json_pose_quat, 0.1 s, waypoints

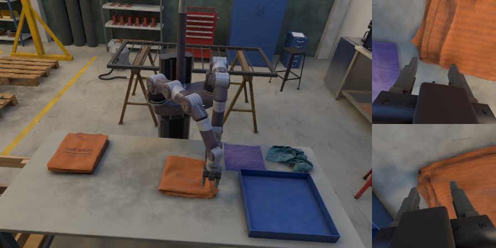R 559 -43 904, 0 0 -100, -47 -88 0, 60. L 379 59 897, 0 0 -100, -48 -88 0, 60. Base. Camera 1335 -546 1952, -74 32 -58, 37 93 5
{"right": {"position": [0.559, -0.043, 0.904], "rotation": [0.000, 0.970, -0.244, 0.000], "gripper": 0.060}, "left": {"position": [0.379, 0.059, 0.897], "rotation": [0.001, -0.969, 0.247, 0.000], "gripper": 0.060}, "base": [0.000, 0.000, 0.000]}

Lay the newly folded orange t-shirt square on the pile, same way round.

{"right": {"position": [0.561, -0.049, 0.866], "rotation": [-0.002, 0.971, -0.241, 0.002]}, "left": {"position": [0.381, 0.056, 0.861], "rotation": [0.000, -0.969, 0.247, -0.001], "gripper": 0.061}}
